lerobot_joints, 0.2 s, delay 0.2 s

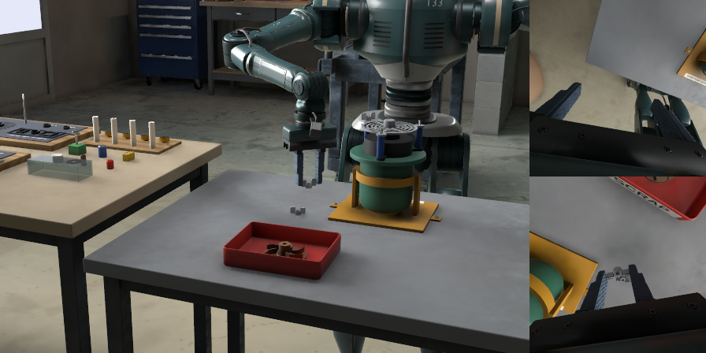R joints 77 35 -89 84 -100 82 17, 516 -176 109, 0 0 -100, 54 -84 0, 35. L joints 18 110 -8 128 112 -87 33, 299 373 310, 0 0 -100, 0 -100 0, 110. Torso joints 427. Base. Camera 2080 114 599, -93 -23 -29, -24 97 0
{"right_j1.pos": 76.6, "right_j2.pos": 34.8, "right_j3.pos": -88.8, "right_j4.pos": 83.8, "right_j5.pos": -100.3, "right_j6.pos": 82.3, "right_j7.pos": 16.8, "right_grip.pos": 32, "left_j1.pos": 17.9, "left_j2.pos": 110.0, "left_j3.pos": -7.5, "left_j4.pos": 128.2, "left_j5.pos": 111.8, "left_j6.pos": -86.9, "left_j7.pos": 33.3, "left_grip.pos": 100, "t1.pos": 426.7, "forward.pos": 0.0, "left.pos": 0.0, "turn_left.pos": 0.0}

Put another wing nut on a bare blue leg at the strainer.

{"right_j1.pos": 85.3, "right_j2.pos": 33.7, "right_j3.pos": -85.9, "right_j4.pos": 91.3, "right_j5.pos": -93.9, "right_j6.pos": 92.1, "right_j7.pos": 17.5, "right_grip.pos": 0, "left_j1.pos": 18.1, "left_j2.pos": 109.9, "left_j3.pos": -7.9, "left_j4.pos": 128.3, "left_j5.pos": 111.5, "left_j6.pos": -86.7, "left_j7.pos": 33.3, "left_grip.pos": 100, "t1.pos": 428.3, "forward.pos": 0.1, "left.pos": 0.0, "turn_left.pos": 0.0}
